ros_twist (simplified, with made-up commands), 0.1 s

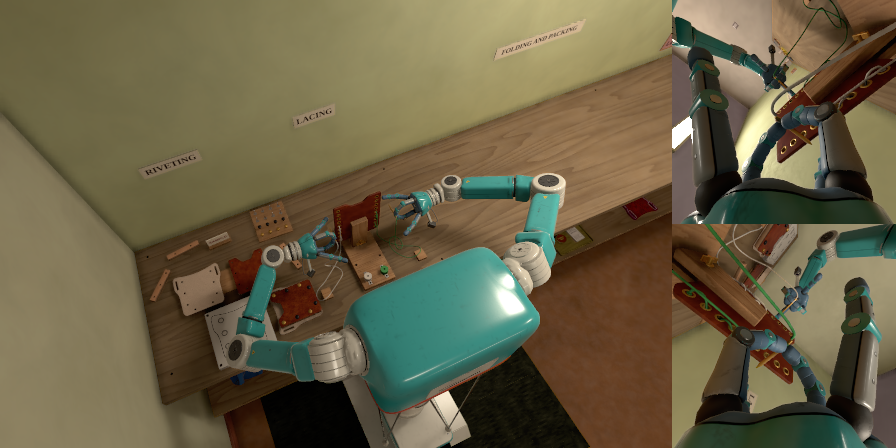R 419 -104 202, 1 99 -14, 1 14 99, 0, tips 0 -6 112, 80 0 120, 0 6 112, -79 0 120. L 418 110 203, -2 -99 -14, 0 14 -99, 0, tips 0 6 111, 86 0 117, 0 -6 111, -83 0 119. Base. Camera -244 330 1379, 51 -17 -84, -40 -92 -5

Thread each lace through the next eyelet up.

right_twist: {linear: {x: -0.002, y: 0.096, z: -0.022}, angular: {x: 0.00, y: 0.00, z: 0.00}}
right_gripper: {position: 0.000}
right_thumb: {thumb_x: 0.000, thumb_y: 0.000, thumb_z: 0.000}
right_index: {index_x: 0.000, index_y: 0.000, index_z: 0.000}
right_middle: {middle_x: 0.000, middle_y: 0.000, middle_z: 0.000}
right_ring: {ring_x: 0.000, ring_y: 0.000, ring_z: 0.000}
left_twist: {linear: {x: -0.004, y: -0.095, z: -0.024}, angular: {x: 0.00, y: 0.00, z: 0.00}}
left_gripper: {position: 0.000}
left_thumb: {thumb_x: 0.000, thumb_y: 0.000, thumb_z: 0.000}
left_index: {index_x: 0.000, index_y: 0.000, index_z: 0.000}
left_middle: {middle_x: 0.000, middle_y: 0.000, middle_z: 0.000}
left_ring: {ring_x: 0.000, ring_y: 0.000, ring_z: 0.000}
cmd_vel: {linear: {x: 0.000, y: 0.000}, angular: {z: 0.00}}
